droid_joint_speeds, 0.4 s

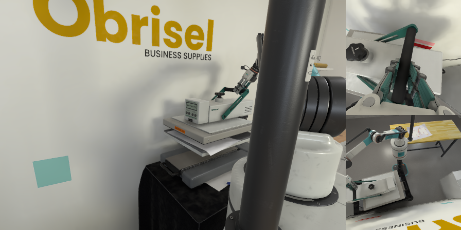R joints 54 65 93 31 81 -55, 670 -649 1426, 50 18 -85, 3 -98 -19, 28. Torso joints 474. Camera -122 421 1545, 82 -52 -24, -53 -85 2

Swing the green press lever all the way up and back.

[0.00, 0.00, 0.00, 0.01, 0.01, 0.00, 0.60, 0.000]
